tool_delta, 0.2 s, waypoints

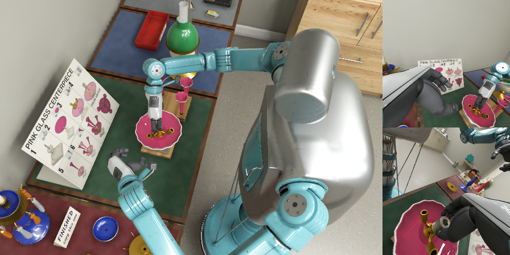R -86 1153 737, 3 100 -1, -8 0 -100, 30, tips 16 24 124, 24 69 125, 6 69 126. L -143 961 492, 29 65 70, 92 0 -38, 40, tips 15 -19 125, 24 -74 126, 6 -75 125. Base. Camera 1308, 3 85 53, 100 -4 0

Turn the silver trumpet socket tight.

R500501500502500448499t500500500i500499500m500498500 L500500500500500500499t500500500i500500500m500500500
